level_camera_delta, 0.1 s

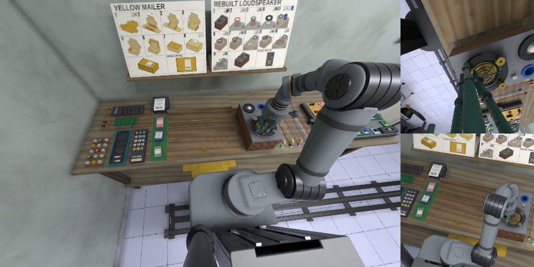R 335 621 404, 0 100 0, -51 0 86, 24. Base. Camera 1614, 0 85 53, 100 0 0

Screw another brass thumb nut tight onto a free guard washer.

R500500502500500500492 B500500500
